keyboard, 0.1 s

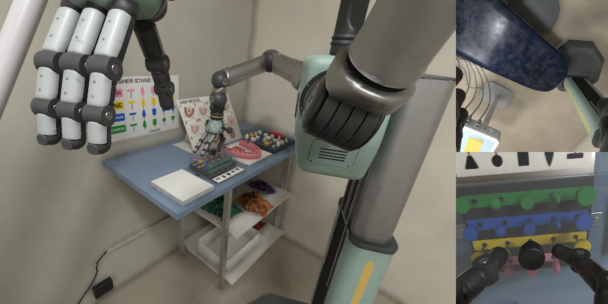R -35 424 1025, -2 100 -4, -65 -5 -76, 43, tips 0 -33 145, 23 100 131, 0 27 146, -23 101 131. L -96 63 248, 0 100 0, 25 0 97, 126, tips 0 76 145, 23 -74 147, 0 -74 147, -23 -74 147. Base. Camera 520, 3 39 92, 100 -7 0

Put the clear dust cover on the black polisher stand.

R> d4 r17 s5 x1 thumb 0 4 0
